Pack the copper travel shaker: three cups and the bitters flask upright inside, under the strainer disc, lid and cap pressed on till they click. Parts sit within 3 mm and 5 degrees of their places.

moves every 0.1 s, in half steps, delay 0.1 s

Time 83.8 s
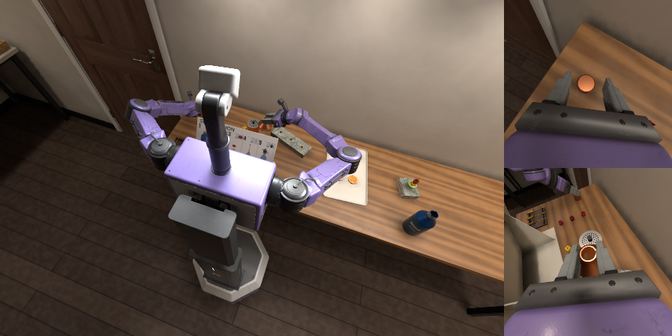C558 R520753489430556545554501584031e597703392 L421794539498572569600500502059e385704445

R416508555 L498532511
R434516542
R457524528
R477532514
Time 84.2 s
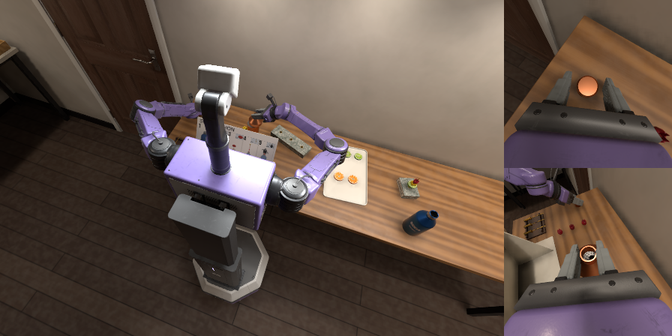C558 R509755496430556545554501584031e588705401 L421798541498572569600500503059e387706447

R491536505500500500500 L502500499500502500460
R496532501 L500500500500502500460
R500526500 L500500500500500500460
R500516500 L500500500500500500490
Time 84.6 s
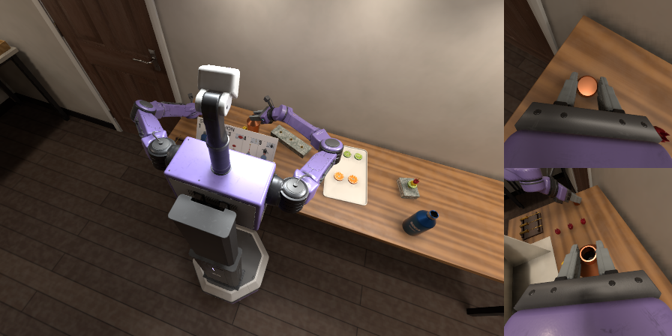C558 R508760497430556545554501584031e586708402 L421798541499572569600500502038e387706447

L500500500500500500490
L500500500500500500490
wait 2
R500508500
R500518500
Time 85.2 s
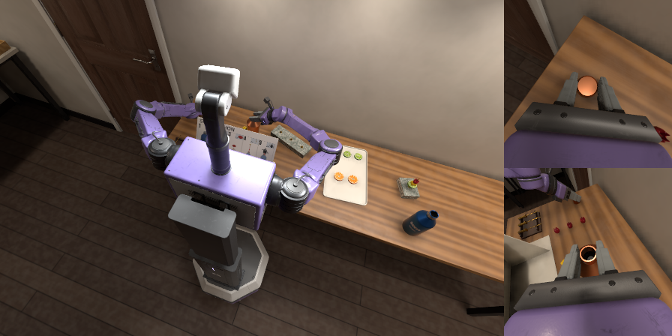C558 R508761497430556545554501584031e586709402 L421798541498572569600500502038e387706447

R500526500
R500526500
R502530499
R502534499
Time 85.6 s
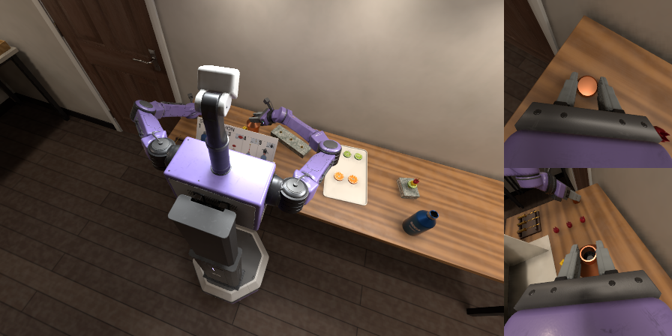C558 R507763497430555545554500584031e585711402 L421798540498572569600500502038e387706447

R502536499
hold
hold
hold
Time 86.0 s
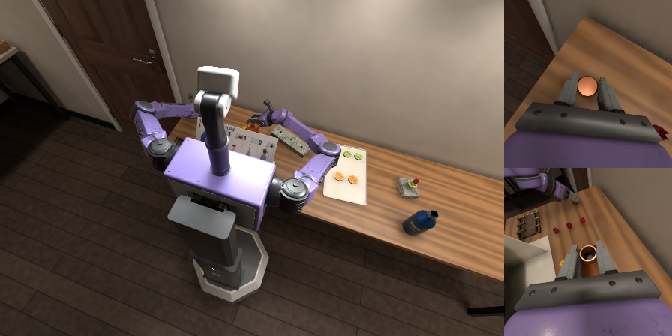C558 R507764497429554546555500584031e585712401 L421797540498572570600500502038e387706447

hold
R502518499e496488508
R500510500e498480507
R498502501e498480507
R498498501
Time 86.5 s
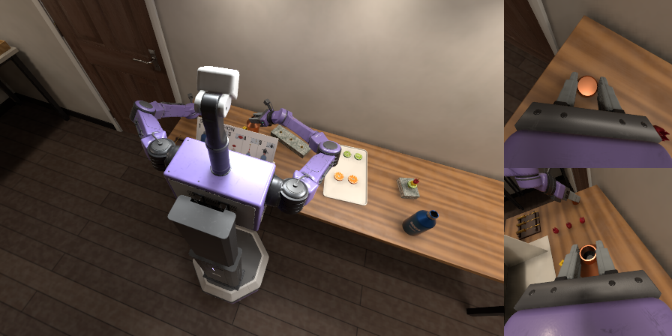C558 R507764497430554546555500584031e585710402 L421798541498572569600500502038e387707447

hold
hold
hold
hold
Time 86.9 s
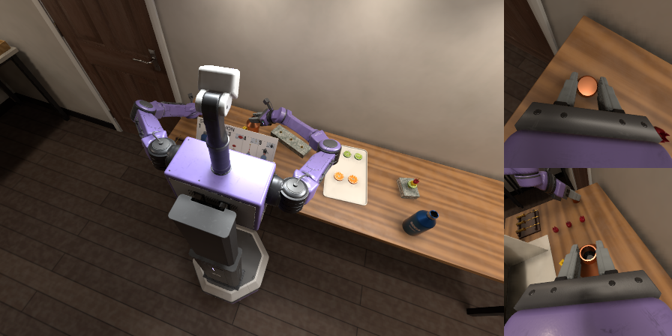C558 R507763498430556545554500584031e585709402 L421798541498572569600500502038e387706447

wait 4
R499500498498500501518
hold
hold
R502502499499500498500
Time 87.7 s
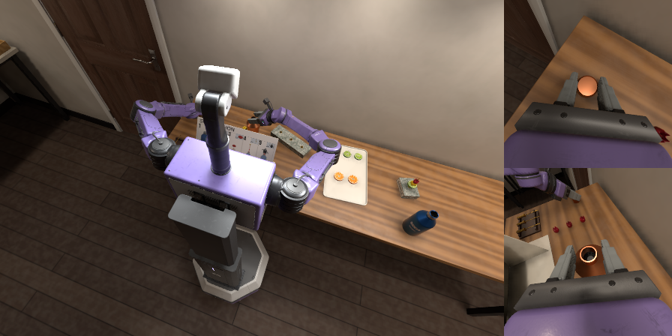C558 R507763497430556545554501584049e585709402 L421798541498572569600500502038e387706447

R502500499 L500498500
R500484500 L500482500
R500466500 L502466499
R506456498 L508452497502506499500
R516456497500500500510 L518446491500514500500
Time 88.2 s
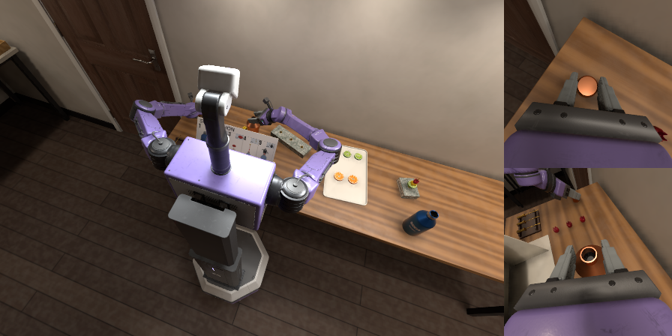C558 R507761498431556545554500584049e586707402 L421795541498572569600500502038e385704446

R540464492 L535440485500526500500
R566470489501500502524 L552434479500536500500
R600478482 L570428475500544500500
R621482476500500500506 L580426469500546500500
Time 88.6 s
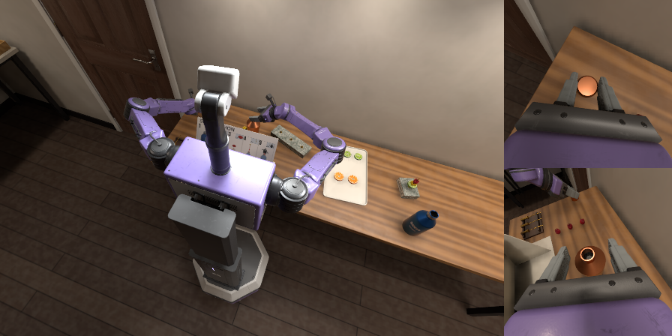C558 R514755496431556545554500584074e591705398 L427786539508572569599500488038e381699443

R631488475500500500500 L589426464500548500500
R631494479 L592428461500548500500
R609498485 L595434458500550500500
R586500491 L597438457500550500500
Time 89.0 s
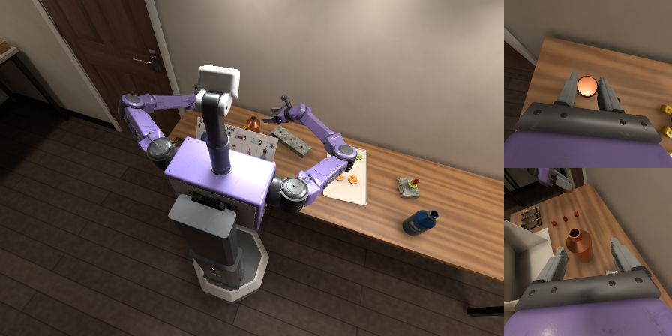C558 R534753493431556545555500584080e599705390 L440774533525572565593501463038e379692442

R559500494 L600444452500550500500
R539500497 L603448449499550498500
L605454444499550498500
R510500499 L604458440500550500500
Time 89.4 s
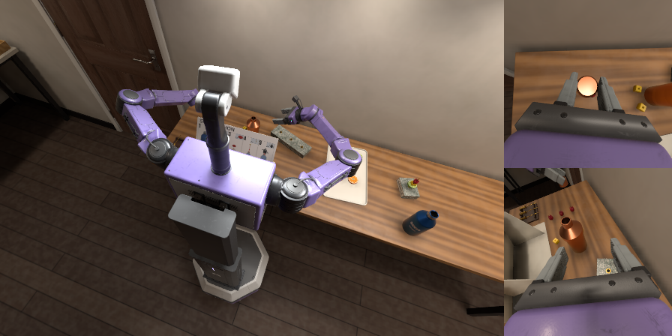C558 R543753492430556545554500584080e600706387 L454766527540572557582501442038e380688442

L607462437500550500500
L606464433500550500500
L607466430499550498500
L606468428499550498500
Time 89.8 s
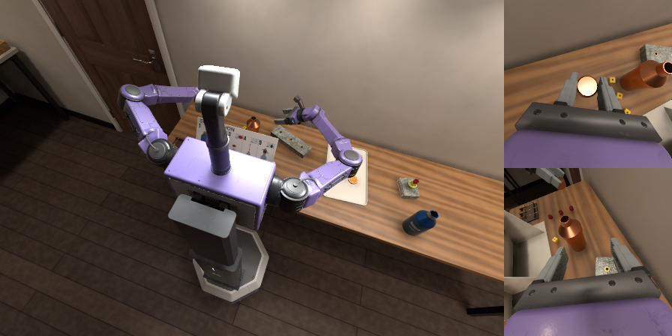C558 R544753492430556545554500584080e600706387 L470760518553572545564501423038e384683444

L600468429500548500500
L593470433500544500500
L577472443500536500500
L561478457499528498500
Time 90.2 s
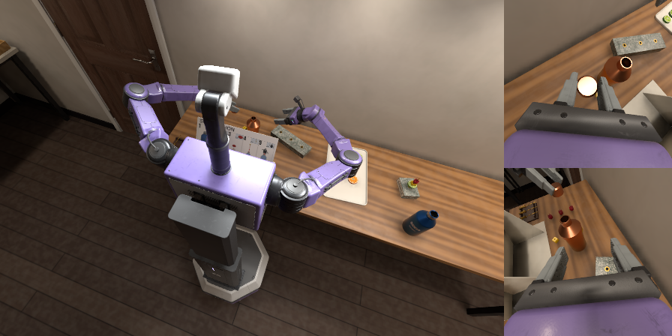C558 R544753492430556545554500584080e601706387 L486755507563572529542501409038e388684447

L541482471499520498500
L526488482
L514492491500506500500
hold
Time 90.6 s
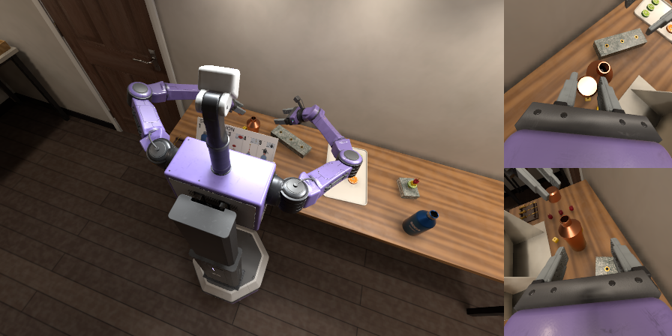C558 R544753492430556545554500584080e601706387 L495752501567572521530500404038e390684448

hold
hold
hold
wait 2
L517500494
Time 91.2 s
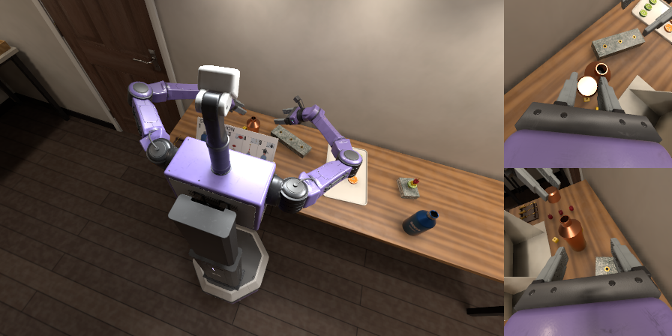C558 R544753492430556545554500584080e601706387 L495751501567572520529500404038e391684449

L538500489
L566502483500502500500
L584506479
L580514480
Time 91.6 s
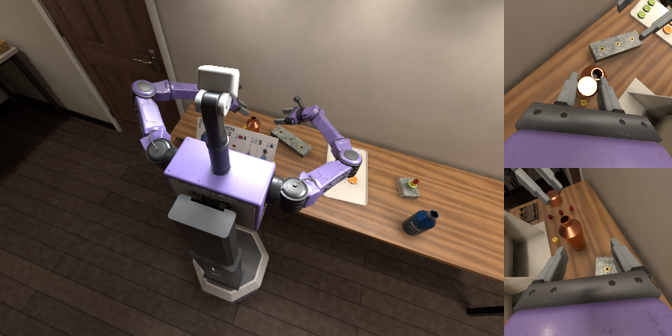C558 R544753492431556545554500584080e600706387 L503752499567572519528500404038e397683451

L564520484
L538528489
L517532494
L506530498
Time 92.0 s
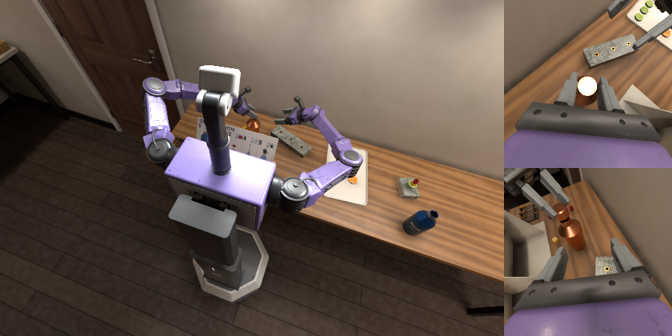C558 R544753492430556545554500584080e601706387 L512756497567572519528500404038e405683454

L500524500
L500516500
hold
hold
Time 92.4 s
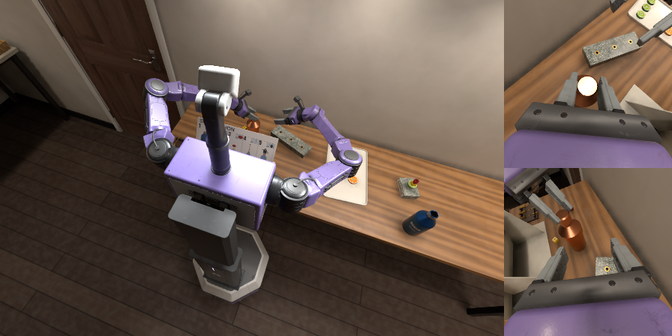C558 R544753492430556545554500584080e600706387 L512759496567572519528500404038e405684455

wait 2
L500508500
L500518500
L500524500
L500526500
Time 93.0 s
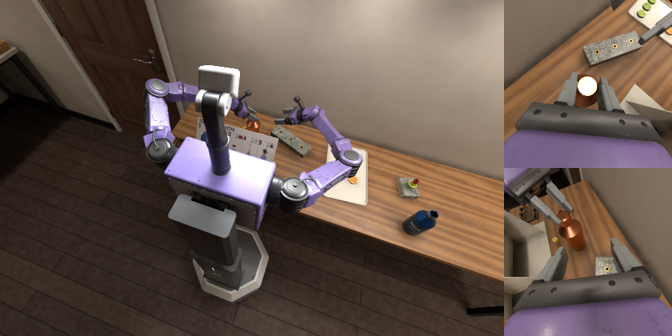C558 R544753492430556545554500584080e600706387 L512761496567572519528500404038e406685455

L499524498
L500530500
R501502504 L500530500
hold
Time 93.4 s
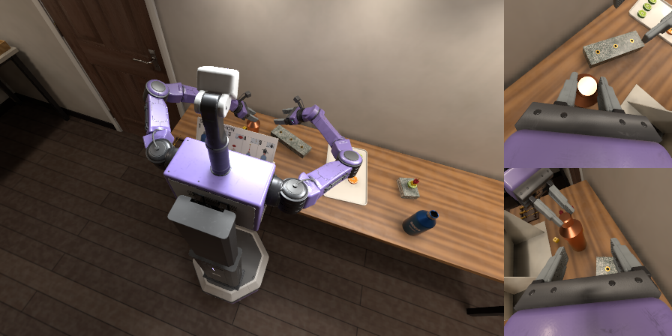C558 R544753491431556545554500584080e600706387 L512761496568571521528501404038e406686455

hold
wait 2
L500518500
L500508500
L500502500
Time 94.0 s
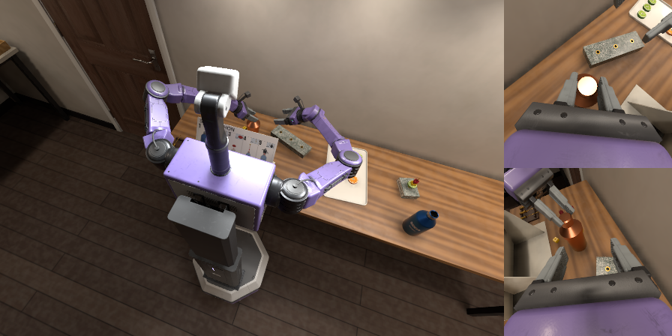C558 R544753491431556545554500584080e600706387 L512761497568571520528501404038e406686455

L499498498
L499496498
hold
hold
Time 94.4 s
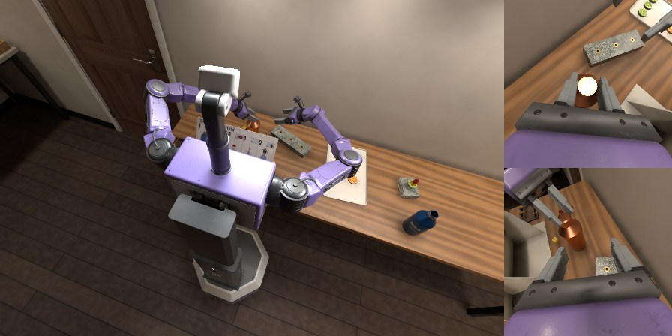C558 R544753492430556545554500584080e601706387 L512761497567572520528501404038e406685455

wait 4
L499498498
L499500498500500500519
hold
hold
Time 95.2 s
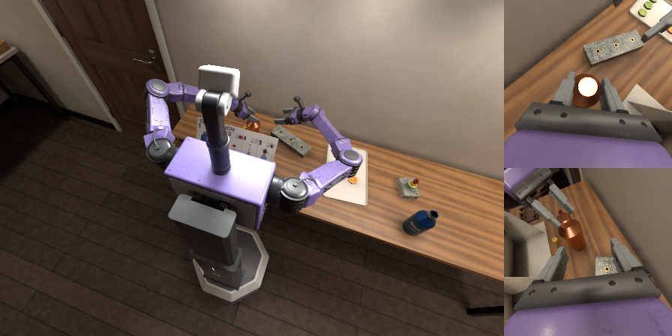C558 R544753492430556545554500584080e600706387 L512761497567572520528501404057e406685455

hold
L500500500
L500484500
L497466499
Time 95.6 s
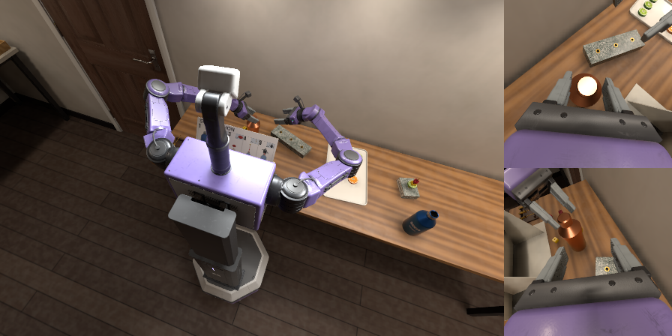C558 R544753492430556545554500584080e600706387 L512761497567572520528501404057e406685455

L492456501
L480456503500500500512
L456454507
L430450512500500500518
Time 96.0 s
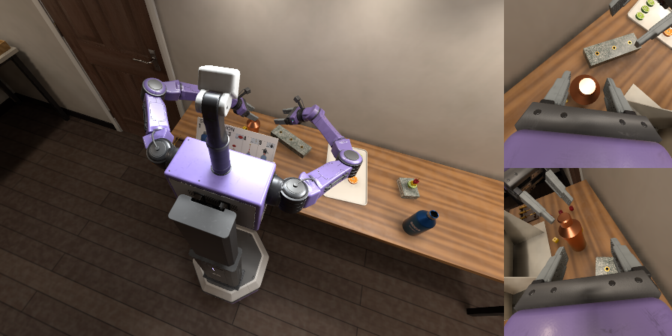C558 R544753492430556545554500584080e600706387 L509754497567572520528501404069e402683453

L406442516
L395440516
L405446514
L422456513
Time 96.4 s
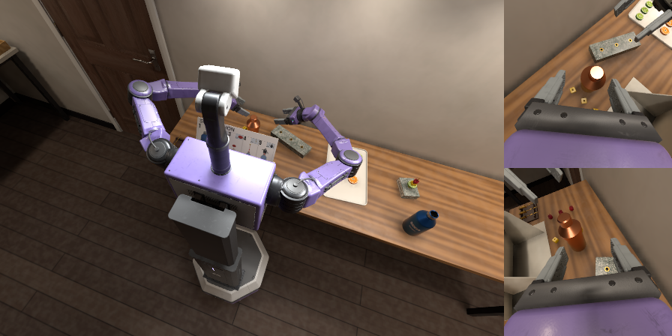C558 R544753492430556545554500584080e600706387 L496746499567572520528501404080e392682449

L448470510
L467480508
L482490504
hold
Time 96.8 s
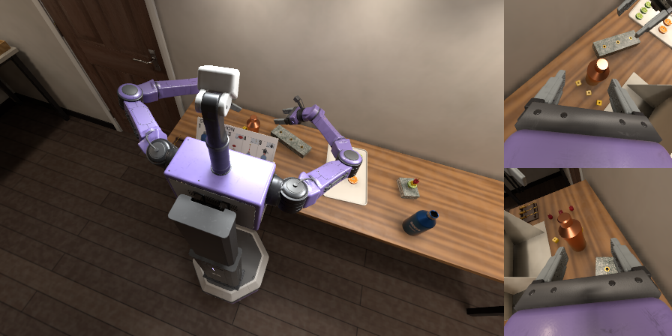C558 R544753492430556545554500584080e600706387 L487741501567572520528501404080e383683443

hold
hold
hold
hold
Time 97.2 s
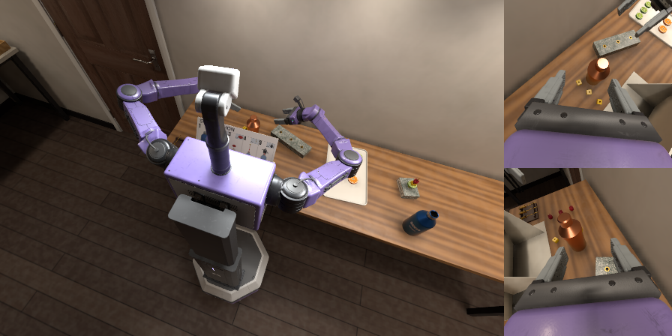C558 R544753492430556545554500584080e600706387 L487741501567572520528501404080e383683443

hold
hold
hold
hold
